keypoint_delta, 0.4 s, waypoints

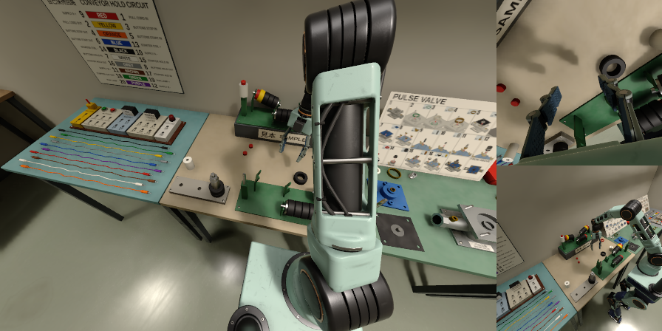R 185 551 476, -13 98 -17, 79 0 -62, 74. Base. Camera 657, 0 80 59, 100 0 0

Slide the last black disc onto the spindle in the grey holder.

R565534451500499513480500491 B500500500
